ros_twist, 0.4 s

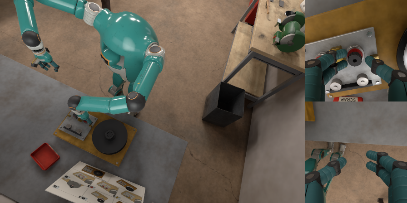R 408 -245 209, -1 0 -100, 33 -94 0, 36, tips 0 -27 146, 12 26 147, -12 26 147. L 496 95 99, 1 0 -100, 7 100 0, 32, tips 0 25 145, 12 -24 147, -12 -23 146. Base. Camera 612 509 1103, -43 -15 -89, -59 80 14

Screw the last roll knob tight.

right_twist: {linear: {x: 0.000, y: 0.000, z: 0.000}, angular: {x: 0.00, y: 0.00, z: 0.00}}
right_gripper: {position: 0.036}
right_thumb: {thumb_x: 0.000, thumb_y: 0.000, thumb_z: 0.000}
right_index: {index_x: 0.000, index_y: 0.000, index_z: 0.000}
right_middle: {middle_x: 0.000, middle_y: 0.000, middle_z: 0.000}
left_twist: {linear: {x: 0.000, y: -0.001, z: 0.000}, angular: {x: 0.00, y: -0.01, z: 0.55}}
left_gripper: {position: 0.032}
left_thumb: {thumb_x: 0.000, thumb_y: 0.000, thumb_z: 0.000}
left_index: {index_x: 0.000, index_y: 0.000, index_z: 0.000}
left_middle: {middle_x: 0.000, middle_y: 0.000, middle_z: 0.000}
cmd_vel: {linear: {x: 0.000, y: 0.000}, angular: {z: 0.000}}
